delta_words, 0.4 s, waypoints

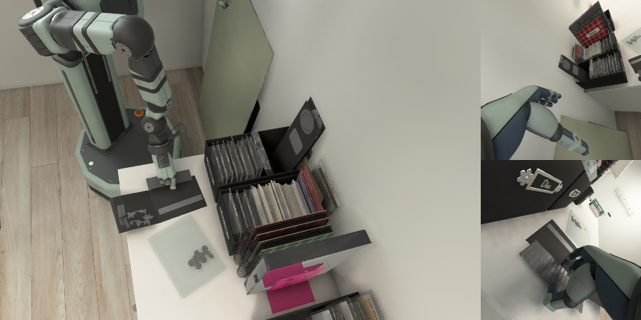R -98 1026 499, 0 100 -3, 32 -2 -95, 23, tips 13 14 91, 14 63 91, 5 37 54, -8 35 48. L -9 607 844, 0 100 0, -87 0 49, 81, tips 13 10 103, 18 -89 104, 3 -89 105, -11 -90 102. Camera 1031, 11 86 49, 99 -12 0

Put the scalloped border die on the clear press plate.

R left 2 up 13 away 5 tipaway 0 close 15t500504499i500496499m500500500r500500500 L left 1 away 1 tipaway 0
